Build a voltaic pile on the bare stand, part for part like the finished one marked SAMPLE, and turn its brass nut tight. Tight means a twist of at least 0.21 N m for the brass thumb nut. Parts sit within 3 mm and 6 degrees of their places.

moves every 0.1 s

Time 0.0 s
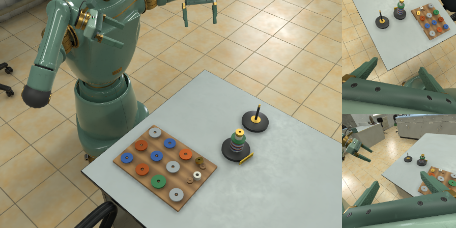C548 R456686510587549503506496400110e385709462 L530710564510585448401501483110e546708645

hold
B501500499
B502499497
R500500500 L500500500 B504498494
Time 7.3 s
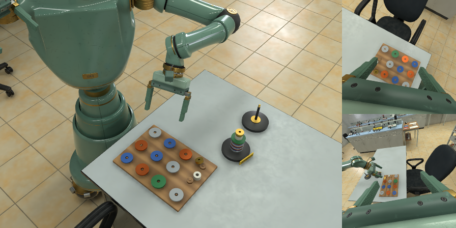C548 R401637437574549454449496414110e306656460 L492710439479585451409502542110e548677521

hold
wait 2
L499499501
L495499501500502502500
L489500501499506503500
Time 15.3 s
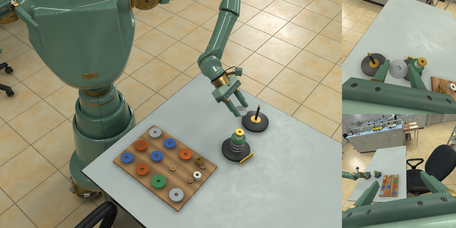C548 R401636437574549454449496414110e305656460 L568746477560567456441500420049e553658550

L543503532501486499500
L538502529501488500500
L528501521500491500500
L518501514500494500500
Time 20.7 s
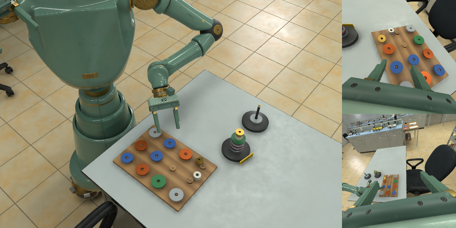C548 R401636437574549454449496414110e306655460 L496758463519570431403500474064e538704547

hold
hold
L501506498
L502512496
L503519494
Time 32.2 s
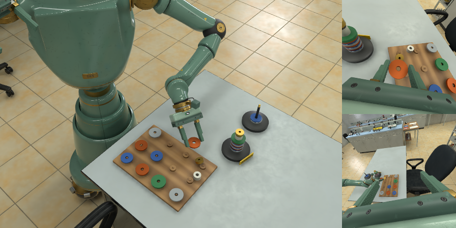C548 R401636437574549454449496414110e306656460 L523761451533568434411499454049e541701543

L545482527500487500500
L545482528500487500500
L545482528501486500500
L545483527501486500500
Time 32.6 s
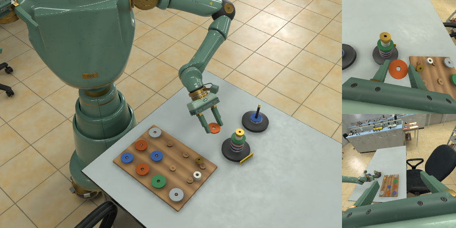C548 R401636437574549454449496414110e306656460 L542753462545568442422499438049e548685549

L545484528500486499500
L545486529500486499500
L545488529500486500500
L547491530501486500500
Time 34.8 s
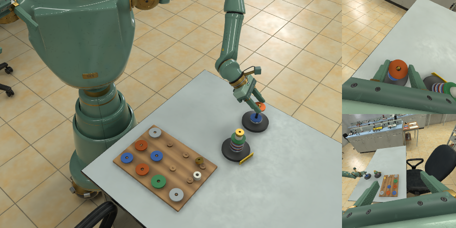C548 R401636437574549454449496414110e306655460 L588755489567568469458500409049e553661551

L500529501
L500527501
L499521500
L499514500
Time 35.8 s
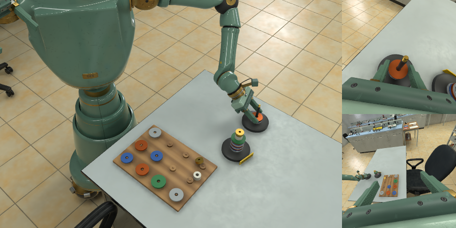C548 R401636437574549454449496414110e306655460 L588769489567568469458500409049e550676553

L500500501500500500518
hold
hold
L499499500
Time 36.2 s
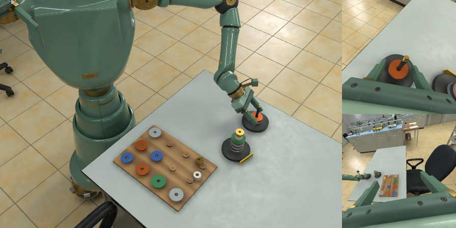C548 R401636437574549454449496414110e306655460 L588769489567568469458500409067e550676553

L496497501
L491493504
L482489506500501500500
L471484508500503500500
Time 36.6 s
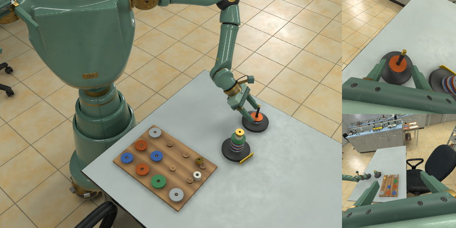C548 R401636437574549454449496414110e306655460 L582766491566568468457500410067e551673553

L461484506500506500500
L454488500500510500500
L449492494501513500500
L447495490501515500500
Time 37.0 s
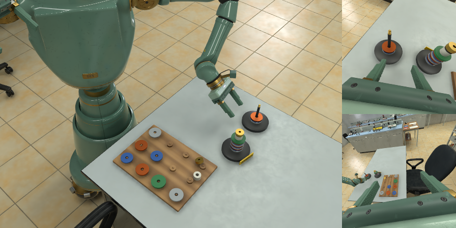C548 R401636437574549454449496414110e306655460 L562761491560568459443500418067e552667552

L446498489500517500500
L445498488500517500500
L445498488500517500500
L446498488500517501500
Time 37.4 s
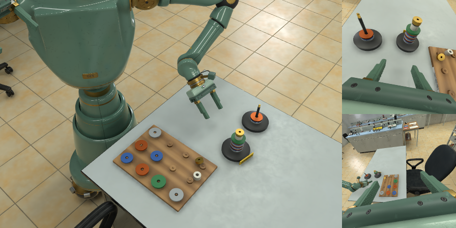C548 R401636437574549454449496414110e306655460 L539760486548569446425501434067e551674554

L445498488500518501500
L445497488500518500500
L445498489500517500500
L445498489500517501500
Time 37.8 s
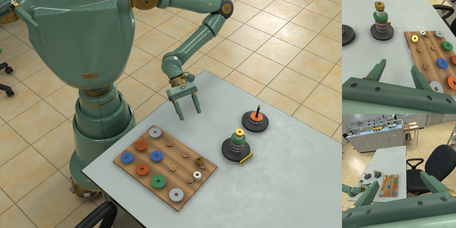C548 R401636437574549454449496414110e306655460 L515759481533569436411501455067e547685556

L445497489500517501500
L444497490500517501500
L447498490500517501500
L452498491500515501500
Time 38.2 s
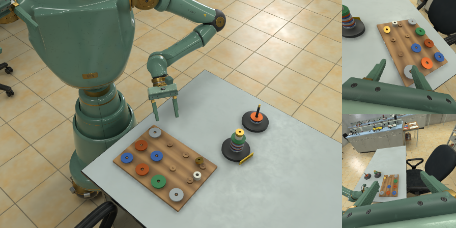C548 R401636437574549454449496414110e306655460 L492759477516570430402500478067e542698555

L461498493500512500500
L473499496500509500500
L485500498500505501500
L494500499
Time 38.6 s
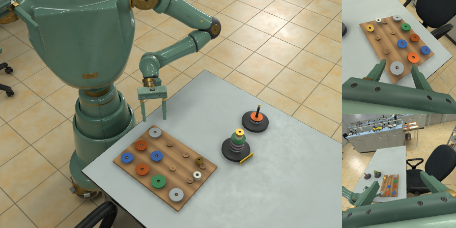C548 R401636437574549454449496414110e306655460 L482758475508570429401500489067e537705553

hold
hold
L500505499
L501512497
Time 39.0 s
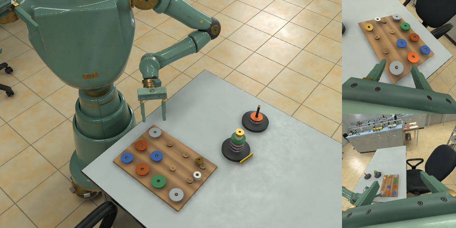C548 R401636437574549454449496414110e306655460 L482760475508570429401500489067e537706552

L501520495499501500500e497505495
L501524493e496507494
L501523493e494508495
L501519495
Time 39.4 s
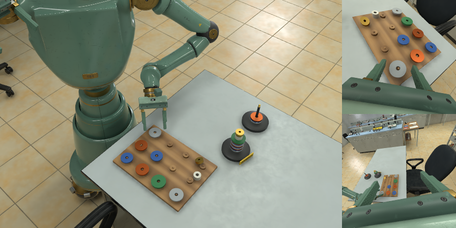C548 R401636437574549454449496414110e306656460 L482770472507569428401500490067e535709551

L500514496
L500510497
hold
L500501500
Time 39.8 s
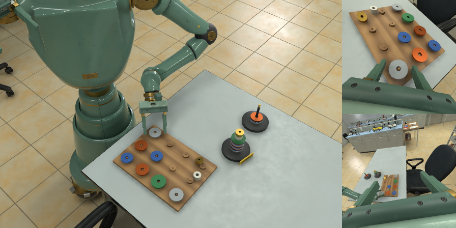C548 R401636437574549454449496414110e306656460 L482773471507569428401500490067e534710550

hold
hold
L500500500500500500460
L500500500500500500460
L500500500500500500460
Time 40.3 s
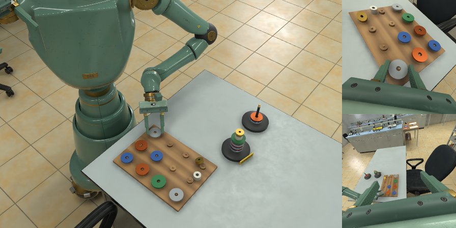C548 R401636437574549454449496414110e306656460 L482773471507569428401500490048e534710550

L500500501500500500490
L500500501500500500490
L500500501500500500490
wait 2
L500496501
L500488501
L506480499500498500500
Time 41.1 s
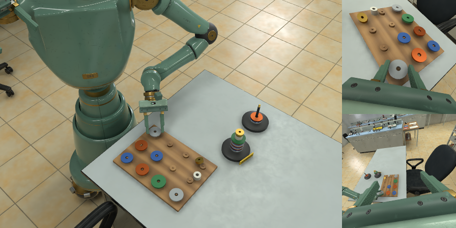C548 R401636437574549454449496414110e306656460 L482771471507569428401500490048e534710550

L517474495500495500500
L530474491500492500500
L542480488500489499500
L549485488500487500500
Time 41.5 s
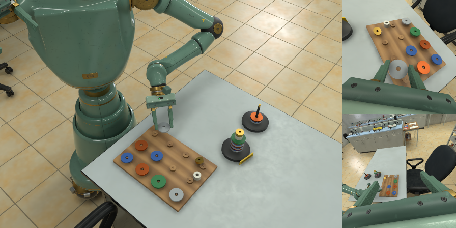C548 R401636437574549454449496414110e306656460 L494761468515570430402500479048e540702549

L553486490500486500500
L553485493500486500500
L553485496499486499500
L553485499500485499500
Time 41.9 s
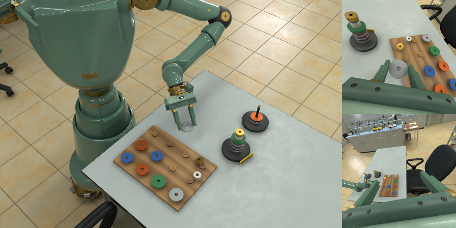C548 R401636437574549454449496414110e306656460 L517756464529569434409499459048e546690550

L553485502500485500500
L552486506500485500500
L553487509500485499500
L553489513500485499500
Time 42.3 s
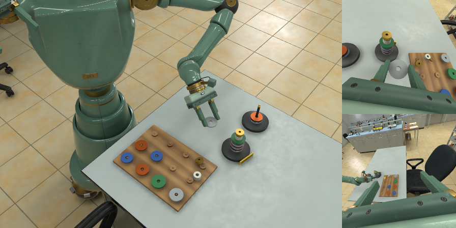C548 R401636437574549454449496414110e306656460 L540750466543569442420499440048e551676550

L552491516500485500500
L550494519500485500500
L550495522501485500500
L549497526501485500500
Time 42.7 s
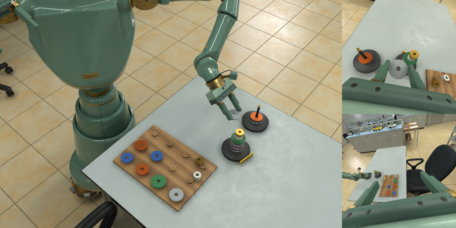C548 R401636437574549454449496414110e306656460 L562747473554569453435499424048e552662551

L548499529500485500500
L544501529500486500500
L539502528500487500500
L531501524501490499500
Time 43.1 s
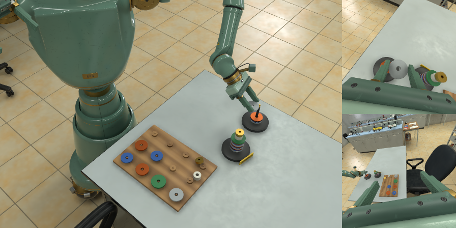C548 R401636437574549454449496414110e306656460 L581747485563569465452499412048e552653550

L521500518501493499500
L511500511500496500500
L504500505
hold
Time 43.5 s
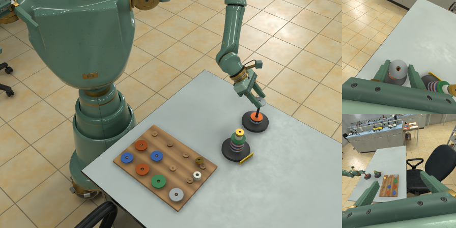C548 R401636437574549454449496414110e306656460 L587747490565569469458499409048e552651550

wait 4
L499499500
hold
hold
hold
L502503499
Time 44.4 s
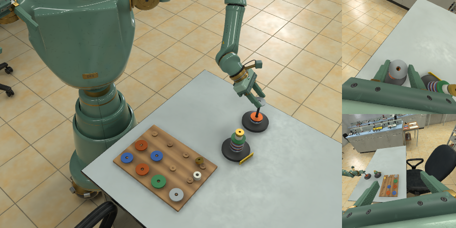C548 R401636437574549454449496414110e306656460 L587747490565569469458499409048e552651550

L503506497
L502508498
L501509500
L500512500
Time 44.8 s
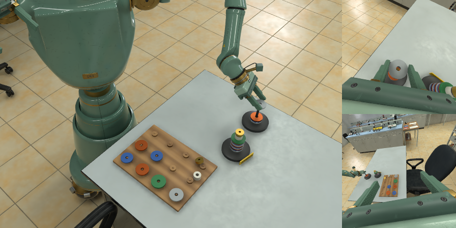C548 R401636437574549454449496414110e306656460 L588751489565569469458500409048e552656551

L500516500
L500522500
L499526501
L499524501
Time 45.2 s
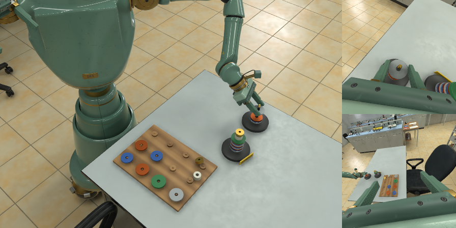C548 R401636437574549454449496414110e306656460 L588760489565569469458500409048e552665551

L500520500
L500514500
L500509500
hold
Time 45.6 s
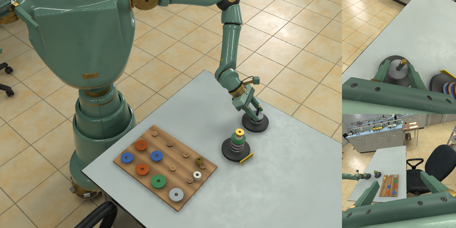C548 R401636437574549454449496414110e306656460 L588767489565569469458500409048e551673552

L500501500
hold
hold
L500500500500500500519
hold
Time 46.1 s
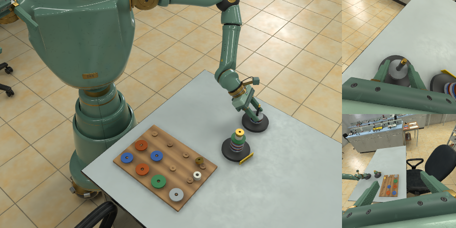C548 R401636437574549454449496414110e306656460 L588767489566569469458500409052e551673552

hold
hold
L496497502
L490493504
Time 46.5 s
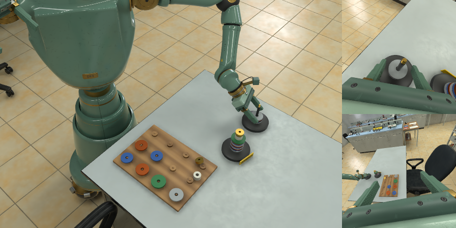C548 R401636437574549454449496414110e306656460 L587767489566569469458500409067e551673552

L480488505500501500500
L468484505500503500500
L458485499500507500497
L452489489500511500500
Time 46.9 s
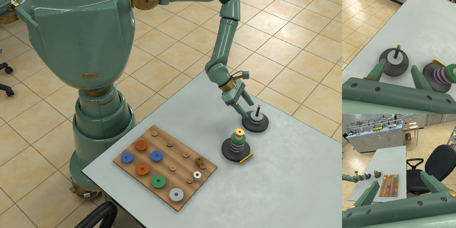C548 R401636437574549454449496414110e306655460 L575761491564569466453500412065e552666552

L450494480500514500500
L449497474500516500500
L448499473500517500500
L448499473499517500500
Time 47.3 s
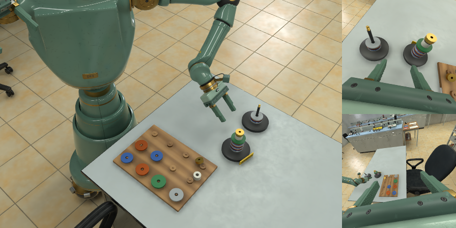C548 R401636437574549454449496414110e306656460 L553759481555569453435500424064e551673552

L448498472499517500500
L448498472499517500500
L448499473499517500500
L448499474500517500500
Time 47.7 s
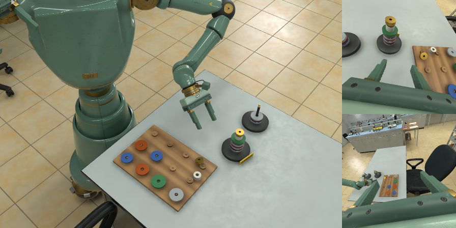C548 R401636437574549454449496414110e306655460 L531759469542569440418500443064e548686551

L448499474500517500500e489529487
L448498474499517500500e488528484
L447498474499517500500e486528482
L447499474500517500500
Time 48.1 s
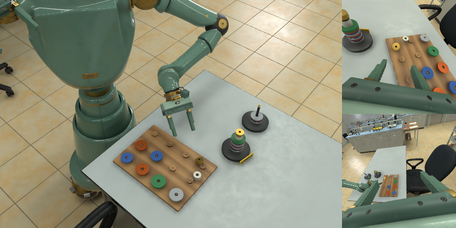C548 R401636437574549454449496414110e306655460 L508759458526569432406500465064e542699545

L449499475500516501500
L453499478500515501500
L462499483500512500500
L474499488499509500500
